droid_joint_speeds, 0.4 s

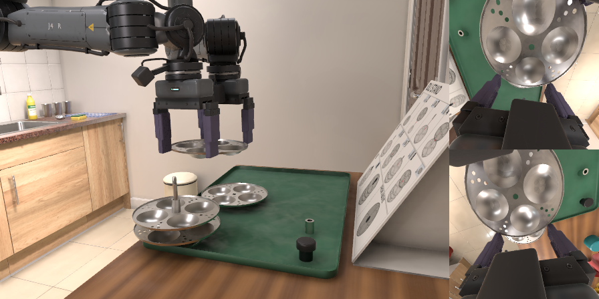R joints -29 0 0 119 -41 -91 -38, 246 -195 170, 0 -1 -100, 98 -18 0, 94. L joints -2 0 -46 96 -26 -96 -28, 269 -48 165, -1 3 -100, -99 17 1, 94. Torso joints 696. Base. Camera 526 -768 308, -33 92 -22, 94 33 -4

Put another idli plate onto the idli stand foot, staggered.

[-0.04, -0.13, 0.36, -0.02, -0.04, 0.09, -0.28, 0.00, 0.18, -0.16, -0.22, -0.32, 0.07, 0.08, 0.12, 0.00, 0.000, 0.000, 0.000, 0.000]
